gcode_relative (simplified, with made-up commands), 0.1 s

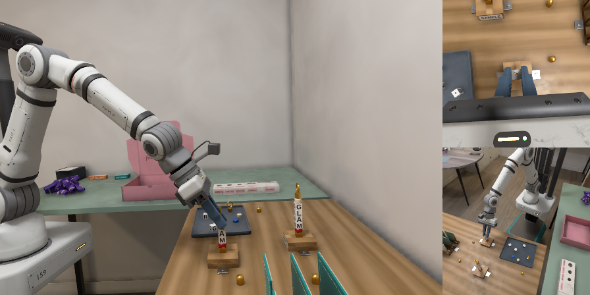R 689 -58 96, 53 9 -85, 15 -99 0, 15. Camera 802 -620 329, -18 98 -11, 98 17 -6

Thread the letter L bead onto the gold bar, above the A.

G91 G1 X0.0 Y0.0 Z0.0 A0.0 B0.0 C0.0 S26.5
